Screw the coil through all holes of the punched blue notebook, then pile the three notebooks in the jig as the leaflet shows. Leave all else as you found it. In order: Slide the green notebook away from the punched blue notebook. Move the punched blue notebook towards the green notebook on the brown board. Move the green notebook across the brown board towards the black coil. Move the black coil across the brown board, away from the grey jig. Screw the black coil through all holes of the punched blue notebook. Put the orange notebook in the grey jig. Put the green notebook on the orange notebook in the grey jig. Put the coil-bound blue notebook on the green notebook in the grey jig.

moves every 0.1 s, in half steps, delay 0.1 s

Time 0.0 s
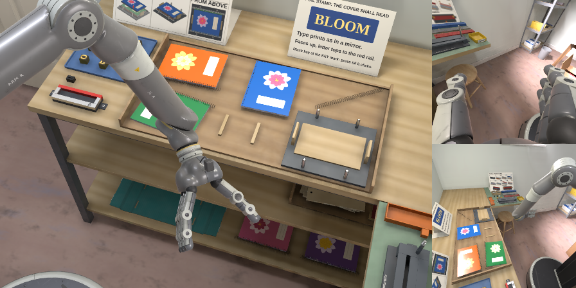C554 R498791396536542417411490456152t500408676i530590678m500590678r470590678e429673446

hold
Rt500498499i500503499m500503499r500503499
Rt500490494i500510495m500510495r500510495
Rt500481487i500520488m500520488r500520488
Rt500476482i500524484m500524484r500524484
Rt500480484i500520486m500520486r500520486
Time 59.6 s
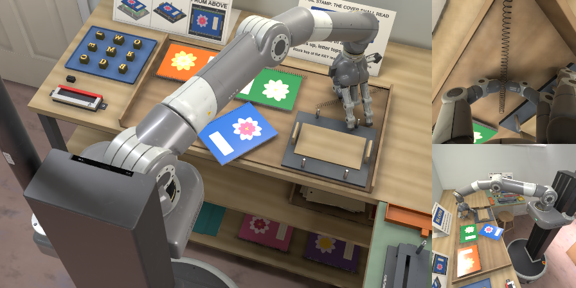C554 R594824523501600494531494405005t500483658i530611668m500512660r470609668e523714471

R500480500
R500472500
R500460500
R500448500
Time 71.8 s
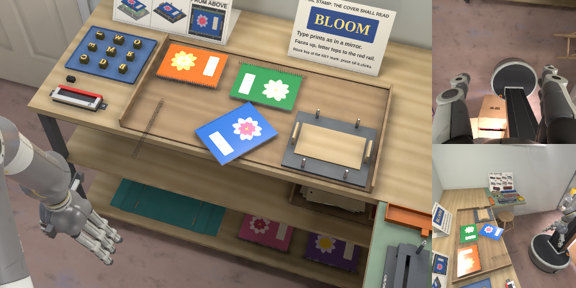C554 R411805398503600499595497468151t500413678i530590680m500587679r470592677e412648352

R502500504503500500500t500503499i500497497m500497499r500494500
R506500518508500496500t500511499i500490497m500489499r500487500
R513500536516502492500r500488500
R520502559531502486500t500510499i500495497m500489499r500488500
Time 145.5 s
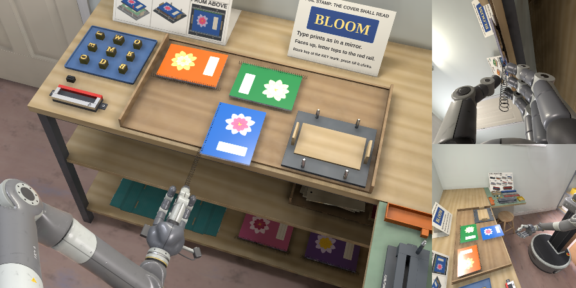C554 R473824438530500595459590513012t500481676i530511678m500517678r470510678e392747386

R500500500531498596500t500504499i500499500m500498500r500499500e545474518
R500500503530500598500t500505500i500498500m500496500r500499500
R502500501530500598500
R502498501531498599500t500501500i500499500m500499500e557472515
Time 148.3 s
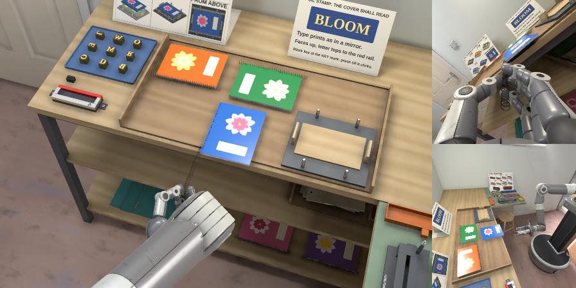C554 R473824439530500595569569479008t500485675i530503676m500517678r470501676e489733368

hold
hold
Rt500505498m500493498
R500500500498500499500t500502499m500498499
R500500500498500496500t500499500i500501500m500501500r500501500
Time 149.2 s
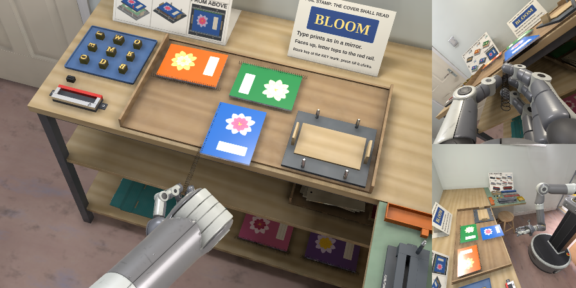C554 R473824439529500596573564477012t500483675i530505676m500519678r470503676e488732369

R499500502473500412500t500490501i500517502m500507500r500519502e444486545
R499500502469502401500t500494501i500515502m500502500e432482551
R500500500468502398500t500498500r500508501
R500500500468502398500e424488547
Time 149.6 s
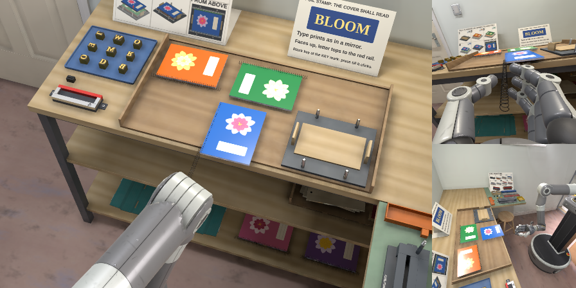C554 R473824439529500596595508471029t500474676i530521677m500527678r470521678e477729378

R500500500467502400500r500502500
R499500502468502398500e415496540
R500500500468502398500
R500500500469502401500
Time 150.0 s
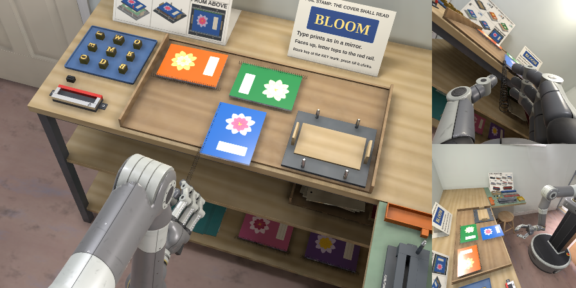C554 R473824439529500596570432479027t500473676i530524678m500525678r470524678e460727387

R500500500467502400500e409508525
R500500500468502398500
R498500499468502398500e404520515
R501502498469502401500
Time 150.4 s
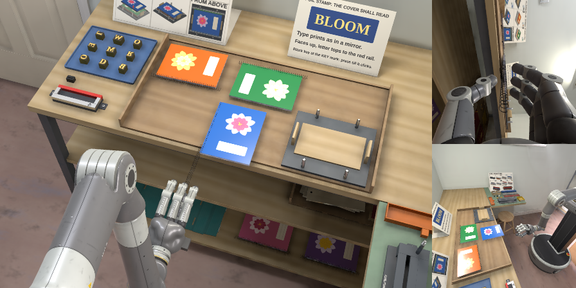C554 R473824439529500596501400500027t500473676i530524678m500525678r470525678e440728392

R500502500467502400500
R500502500468502398500
R498500499468502398500
R500500497467502400500
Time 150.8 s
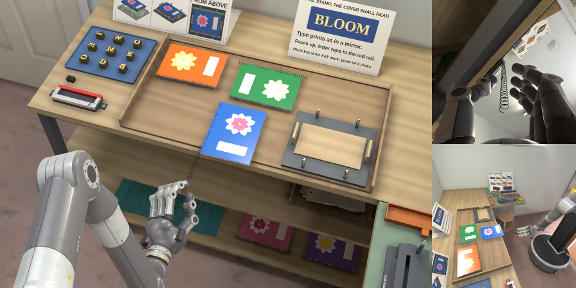C554 R473824439529500596430431521027t500473676i530524678m500525678r470525678e421733394

R500500497469502401500
R501502498470502400500
R500502500468502398500
R500500500469502401500e450526486
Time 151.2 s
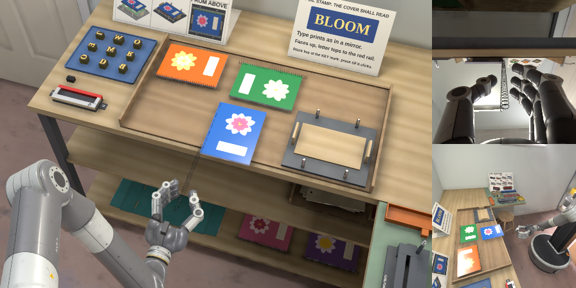C554 R473824439529500596404506529027t500473676i530524678m500525678r470525678e405740391

R501500498469502404500
R500502497469502404500
R498500499469500404500e461526482
R500500500469500404500
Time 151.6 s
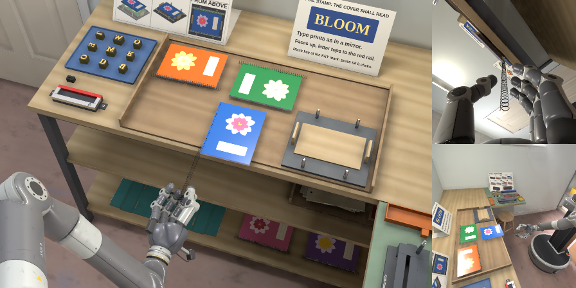C554 R473824439529500596437575519027t500473676i530524678m500525678r470525678e394746387

R500500500471502405500e467524481
R500500500471502405500
R500500500470500402500e472526480
R500500500469500404500
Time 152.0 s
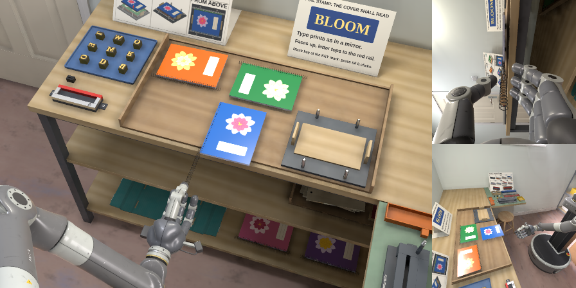C554 R473824439530500595505600498027t500473676i530524678m500525678r470525678e386752383

R500500500471500408500
R500500500477500426500e480518484
R498502499489502463500
R500500500
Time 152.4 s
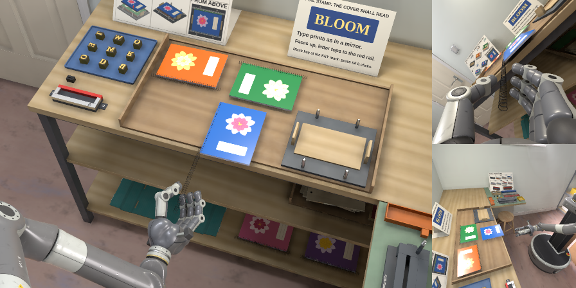C554 R473824439529500596566572479027t500473676i530524678m500525678r470525678e381757379

R500500500500500500500
hold
Rt500505500i500495500m500494500r500495500
hold
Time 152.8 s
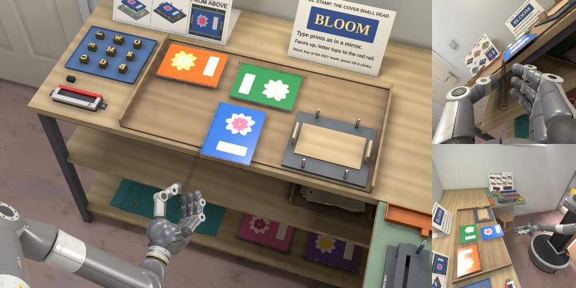C554 R473824439530500595569569478027t500474676i530524678m500524678r470525678e380757378

R500500500500500503500m500494500r500495500
R500500500502500507500t500505500i500495500m500494500r500495500
R501500498504500511500t500504500i500495500m500494500r500495500
R500498500506500518500t500504500i500495500m500494500r500495500
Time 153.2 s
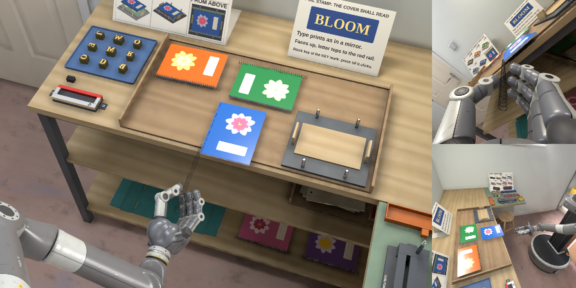C554 R473824439530500595566572479014t500479676i530518678m500517678r470519678e381757379

R500498500511500537500t500504500i500495500m500494500r500495500
R500500500521500567500t500499500i500495500m500499499r500495500e520482516
R500500500529500589500t500499500i500495500r500495500
R502500501531500596500i500495500r500495500e531474522
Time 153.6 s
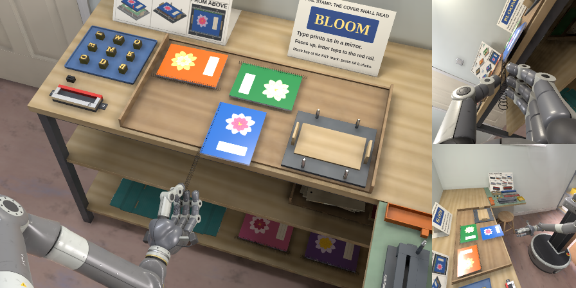C554 R473824439530500595533594489010t500480676i530512678m500514679r470513678e383754380

R500500503531500596500i500495500r500495500
R500500503531500596500t500504498i500500499m500498499r500499499e537472521
R500500500531500596500t500507498i500499499m500496499r500499499
R500500500531498596500t500510496i500498498m500494498r500498498
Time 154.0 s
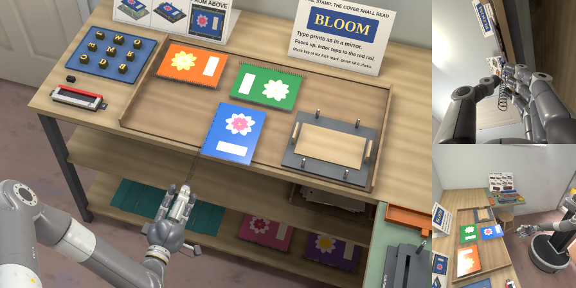C554 R473824439530500595461591512010t500480676i530508678m500514678r470508678e390748385

R500500500531498596500t500509497e543474519
R502500501531500596500m500493498
R502500501531500596500
R500500500531498599500m500492498e553470517
